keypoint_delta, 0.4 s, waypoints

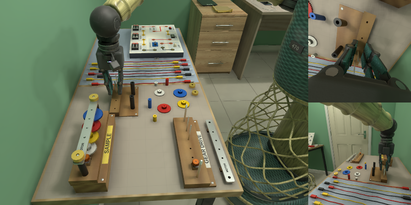R -137 437 596, 0 100 0, -100 0 -5, 22. Camera 499, 0 65 76, 100 -1 0

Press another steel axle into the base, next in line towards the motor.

R500504500500499500500499500
